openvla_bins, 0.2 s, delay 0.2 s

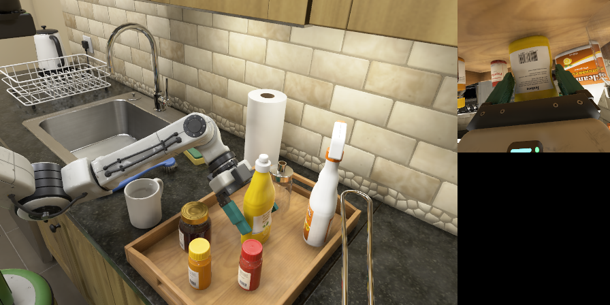R 65 141 678, 56 82 -13, 68 -36 63, 84. Camera 1457, 3 -85 -52

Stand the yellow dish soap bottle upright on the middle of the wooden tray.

125 123 128 128 128 128 255
